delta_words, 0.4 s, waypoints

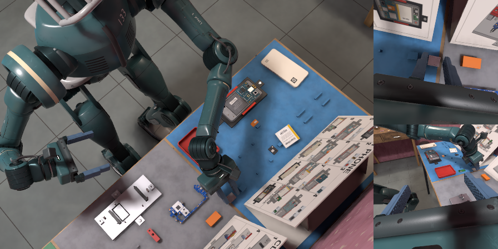R -308 1199 408, 85 32 41, 48 -18 -86, 110. L 58 1371 322, 38 82 -43, -76 0 -66, 31. Base. Camera 1400, -5 93 37, 100 5 0

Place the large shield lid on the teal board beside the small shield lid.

R right 0 L right 1 down 11 tipaway 0 close 1
